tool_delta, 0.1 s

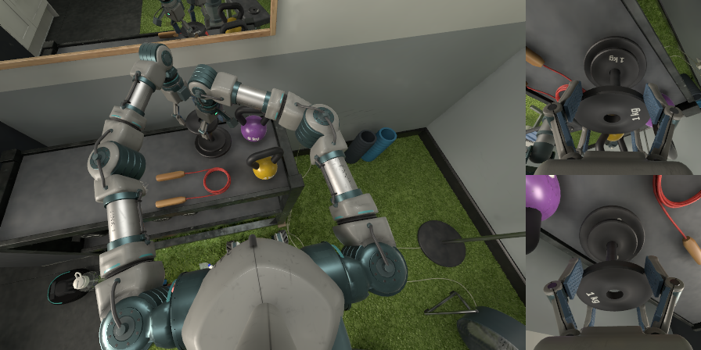R -180 593 451, -12 99 9, -54 1 -84, 80. L -271 591 509, 13 99 -8, 54 0 84, 80. Base. Head -12 66. Camera 1589, 0 92 40, 100 0 0

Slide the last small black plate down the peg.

R493499497500497501498 L491502499500498502498 B500501500
